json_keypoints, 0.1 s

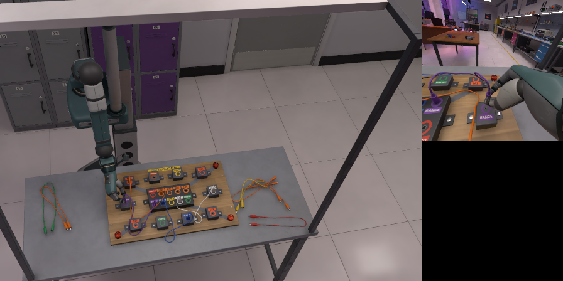R -36 553 89, -47 31 -82, 49 87 5, 0, tips 13 36 124, 16 58 125, 6 44 65. Base. Camera 23 1654 1846, -23 -60 -77, -96 25 10
{"arm": {"points": [21.2, 515.4, 188.0, -40.5, 543.8, 88.5, -30.5, 561.7, 89.5], "thumb": [13.1, 35.8, 124.1], "index": [15.7, 58.3, 125.5], "middle": [6.4, 44.2, 64.8]}, "base": [0.0, 0.0, 0.000]}

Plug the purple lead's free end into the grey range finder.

{"arm": {"points": [21.2, 516.6, 186.9, -40.4, 545.2, 87.4, -30.6, 562.8, 88.5], "thumb": [14.6, 42.4, 122.2], "index": [16.5, 52.1, 123.5], "middle": [6.4, 44.2, 65.0]}, "base": [-0.2, 0.0, 0.000]}
